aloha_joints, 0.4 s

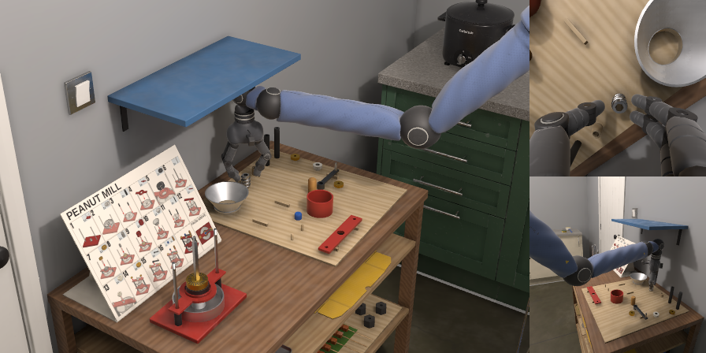R joints 31 21 28 61 13 -99 -42, 781 -767 864, 0 1 -100, 99 -11 -1, 43, tips 0 -33 176, 15 32 178, -15 32 178. Torso joints 919. Base. Camera 1410 1323 2129, -27 -82 -51, -95 32 -1
[0.542, 0.371, 0.492, 1.069, 0.233, -1.723, -0.725, 0.28, 0.000, -0.033, 0.176, 0.015, 0.032, 0.178, -0.015, 0.032, 0.178, 0.919, 0.000, 0.000, 0.000]

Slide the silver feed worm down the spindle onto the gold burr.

[0.541, 0.368, 0.494, 1.057, 0.231, -1.706, -0.724, 0.28, 0.000, -0.034, 0.177, 0.015, 0.032, 0.178, -0.015, 0.032, 0.179, 0.919, 0.000, 0.000, 0.000]
